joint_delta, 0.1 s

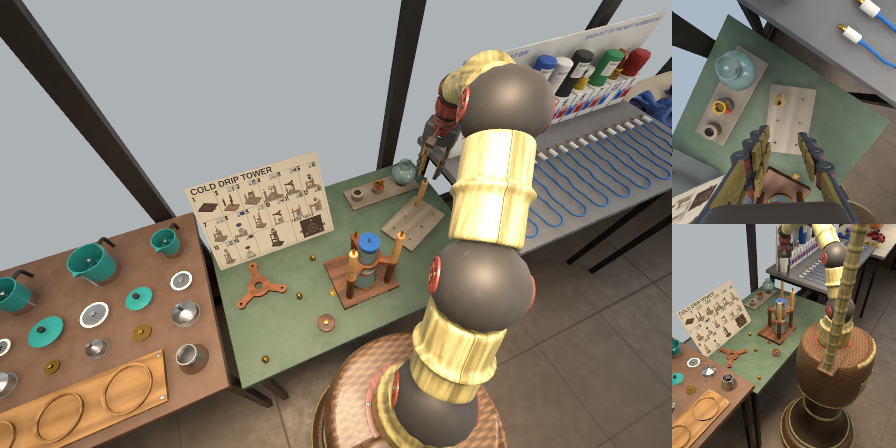R joints 35 28 23 72 0 58 20, 582 -390 246, -1 1 -100, -83 -56 1, 40. Torso joints 241. Base. Head -23 55. Camera 45 158 962, 53 -22 -82, -39 -92 0

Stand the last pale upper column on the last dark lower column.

R507564487442503498516500 B500500500
